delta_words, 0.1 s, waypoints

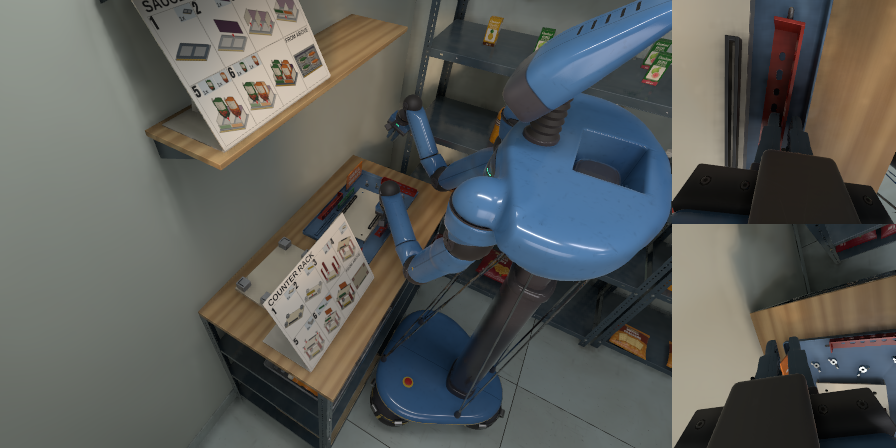R 271 953 1448, -21 91 37, 73 40 -55, 14. L 240 1135 1077, 11 98 17, 84 0 -54, 13. Base. Camera 1984, 2 73 69, 100 -2 0

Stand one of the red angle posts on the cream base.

R away 1 L down 4 tipaway 0 B501499500
